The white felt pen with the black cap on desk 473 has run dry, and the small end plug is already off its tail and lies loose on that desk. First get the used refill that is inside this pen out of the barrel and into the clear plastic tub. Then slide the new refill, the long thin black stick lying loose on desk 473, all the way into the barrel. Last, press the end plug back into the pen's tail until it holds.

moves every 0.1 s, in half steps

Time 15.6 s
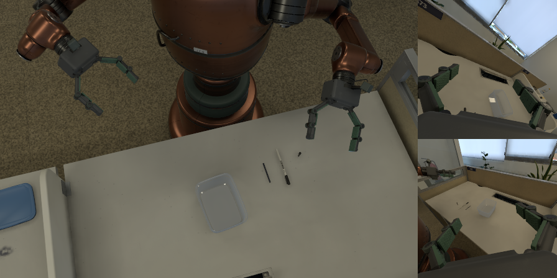C566 R438738392571541442446478419138e366763494 L587757362479527406409459509138e610775504

hold
R500496500 L500496500
R501490502e498484504 L500490500e495500497
R501478502e498470507 L500480500e492496494
R501466502e498456510 L501468502e489488493
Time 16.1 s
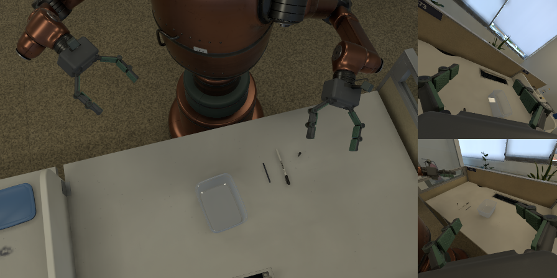C566 R438737392571541442446478419138e366761494 L587756362479527406409459509138e609774503

R498456501e498446510 L501456502e494480492
R500446500e498438507 L501446502e497472490
R500438500e497432505 L500438500e501466486
R501436502e498432504 L500436500e504462486
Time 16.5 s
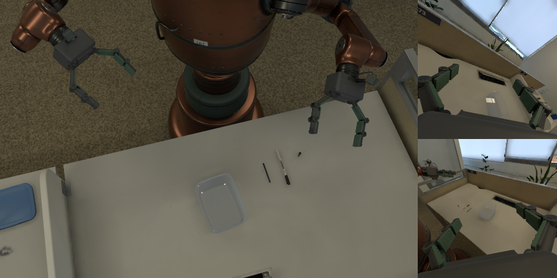C566 R438728392571541442446478419138e366751495 L587748363479527406409459509138e609770501

R500438500e498434504 L500438500e504460486
R500444500e501438504 L500442500e501460492
R500444500e501438504 L500442500e501460492
R500448500e502442506 L500446500e498460494
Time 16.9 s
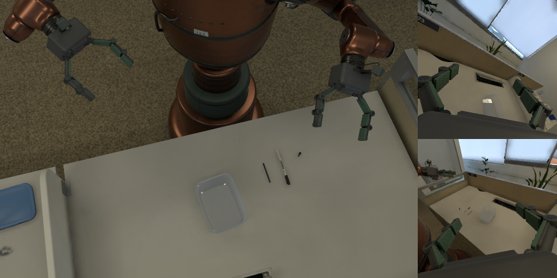C566 R439716392571541442446478418138e366739496 L588736363479527406409459509138e609763499

R500446500e502442506 L500448500e498460494
R500448500e501442504 L500448500e498458494
R500444500e501442504 L500444500e499458493
R500448500e501444504 L500446500e496458495
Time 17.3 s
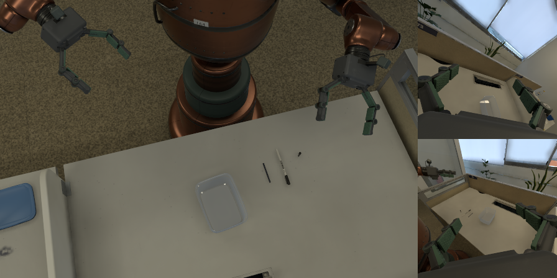C566 R439707392571541442446478418138e366729497 L588727363479527406409459509138e609756498

R500446500e501444504 L500448500e496456495
R500448500e501444504 L500448500e496456495
R497446500e501442504 L498446501e498456494
R500448500e498442504 L500446500e498456494
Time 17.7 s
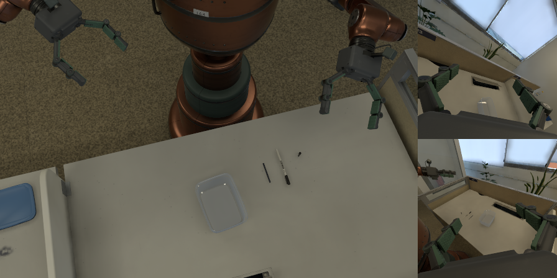C566 R439698392571541442446478419138e366719497 L587717363479527406409459509138e609748497

R500448500e500444503 L500448500e496456495
R500448500e500444503 L500448500e496456495
R500450500e501446504 L500450500e495456497
R500450500e498444504 L500448500e495456497
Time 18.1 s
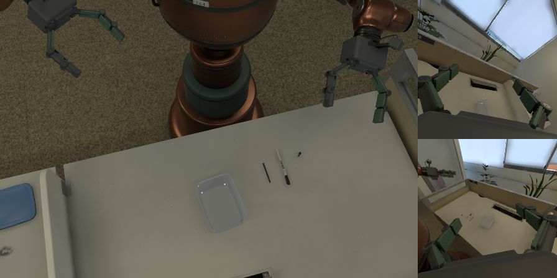C566 R438690392571541442446478419138e366709498 L587709363479527406409459509138e608740496

R500450500e498444504 L500448500e495456497
R500448500e498444504 L500450500e493456495
R500450500e500446503 L500452500e492458496
R500458500e500450506 L500458500e487460500
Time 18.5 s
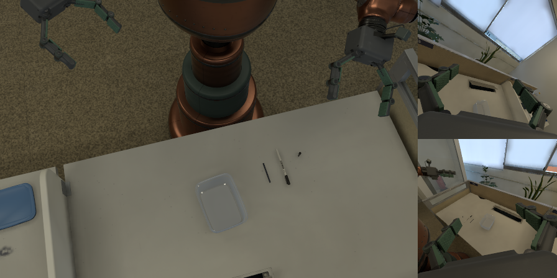C566 R438680392571541442446478419138e366699499 L587699362479527406409459509138e607732495

R500468500e501458507 L500466500e484464503
R500480500e501472507 L500478500e486478502
hold
hold
